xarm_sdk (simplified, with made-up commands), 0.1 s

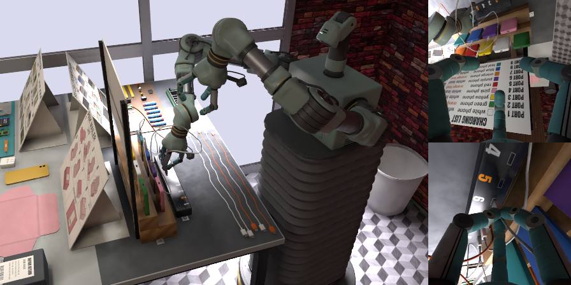R 541 -238 77, 30 -9 -95, 90 -29 32, 1, tips 0 -7 146, 8 5 147, -9 5 147. L 535 -11 473, 24 -28 -93, 2 96 -29, 62, tips 0 39 140, 34 -19 141, -34 -19 140. Base. Camera 1034 944 1116, -41 -70 -59, -87 49 3
right.set_servo_cartesian([540.7, -237.9, 77.4, 161.5, -0.3, 72.2])
right.set_gripper_position(8)
right.move_thumb(0.0, -6.7, 146.0)
right.move_index(7.9, 4.9, 147.1)
right.move_middle(-8.7, 4.8, 146.6)
left.set_servo_cartesian([535.0, -10.6, 472.7, -162.8, 13.8, -176.8])
left.set_gripper_position(368)
left.move_thumb(0.0, 38.7, 140.2)
left.move_index(33.5, -19.3, 140.7)
left.move_middle(-33.8, -19.4, 140.4)
base.move(0.0, 0.0, 0.0)

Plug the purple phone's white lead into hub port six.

right.set_servo_cartesian([541.0, -237.9, 77.7, 161.6, -0.3, 72.2])
right.set_gripper_position(0)
right.move_thumb(0.0, -0.5, 143.0)
right.move_index(-3.5, -1.9, 140.6)
right.move_middle(1.3, -0.6, 140.5)
left.set_servo_cartesian([535.5, -10.7, 472.5, -162.8, 13.8, -176.8])
left.set_gripper_position(372)
left.move_thumb(0.0, 38.3, 141.0)
left.move_index(33.1, -19.0, 140.6)
left.move_middle(-33.3, -18.9, 140.6)
base.move(0.0, 0.1, 0.0)
